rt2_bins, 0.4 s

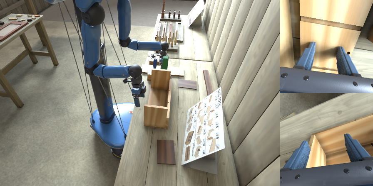R 327 -244 160, 12 -1 -99, 0 100 -1, 80. L 341 307 28, 1 0 -100, -17 98 0, 50. Base. Camera 597 -993 993, -24 68 -69, 94 34 -1

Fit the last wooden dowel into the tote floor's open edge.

0 128 128 128 128 128 128 38 119 126 128 128 128 128 120 128 128 128
